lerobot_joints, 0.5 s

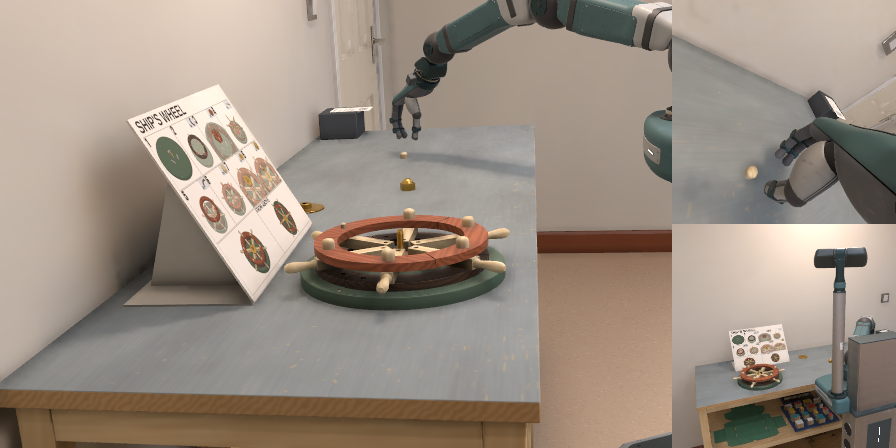R joints 43 68 43 33 0, 648 -522 57, -1 0 -100, 74 -67 0, 32, tips 15 23 124, 24 70 125, 7 70 125. Torso joints 597. Base. Camera 341 1669 417, 22 -94 -25, -98 -21 -7
{"j1.pos": 42.7, "j2.pos": 67.7, "j3.pos": 42.8, "j4.pos": 32.8, "j5.pos": -0.4, "grip.pos": 33, "thumb_x.pos": 14.8, "thumb_y.pos": 23.2, "thumb_z.pos": 124.3, "index_x.pos": 23.8, "index_y.pos": 70.2, "index_z.pos": 125.0, "middle_x.pos": 6.7, "middle_y.pos": 70.3, "middle_z.pos": 125.2, "t1.pos": 597.3, "forward.pos": 0.0, "left.pos": 0.0, "turn_left.pos": 0.0}

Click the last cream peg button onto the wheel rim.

{"j1.pos": 41.4, "j2.pos": 70.5, "j3.pos": 43.3, "j4.pos": 29.4, "j5.pos": -0.1, "grip.pos": 33, "thumb_x.pos": 14.3, "thumb_y.pos": 23.5, "thumb_z.pos": 124.2, "index_x.pos": 23.8, "index_y.pos": 70.3, "index_z.pos": 125.0, "middle_x.pos": 6.7, "middle_y.pos": 70.4, "middle_z.pos": 125.1, "t1.pos": 597.3, "forward.pos": 0.0, "left.pos": 0.0, "turn_left.pos": 0.0}
